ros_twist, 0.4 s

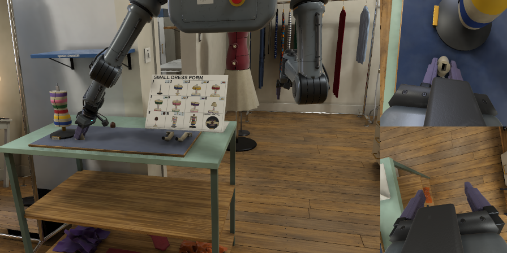R 429 -220 996, 50 0 -87, 0 -100 0, 94. L 183 741 832, 2 53 -85, 100 -4 0, 29. Base. Camera -1108 -213 1327, 91 28 -30, 28 -96 -4

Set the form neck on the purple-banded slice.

right_twist: {linear: {x: 0.000, y: 0.000, z: 0.000}, angular: {x: 0.00, y: 0.00, z: 0.00}}
right_gripper: {position: 0.094}
left_twist: {linear: {x: -0.032, y: 0.033, z: 0.153}, angular: {x: 0.00, y: 0.00, z: 0.00}}
left_gripper: {position: 0.000}
cmd_vel: {linear: {x: 0.000, y: 0.000}, angular: {z: 0.000}}
